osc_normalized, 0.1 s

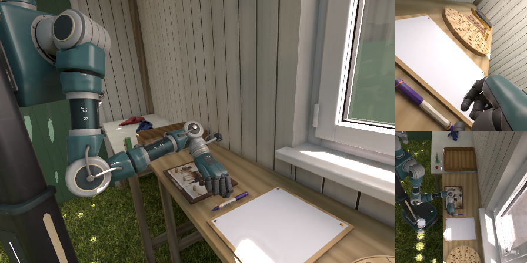R 132 -473 40, -17 -7 -98, -62 -77 16, 8, tips 17 31 106, 18 64 108, 6 44 74, -10 40 66, -22 39 59. Base. Camera -377 -585 422, 91 29 -30, 28 -96 -9

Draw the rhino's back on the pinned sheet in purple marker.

[-0.002, 0.000, -0.034, -0.017, -0.029, -0.027, 0.83, 0.000, 0.000, 0.000, 0.000, 0.000, 0.000, 0.000, 0.000, 0.000, 0.000, 0.000, 0.000, 0.000, 0.000, 0.000, 0.000, 0.000, 0.000]
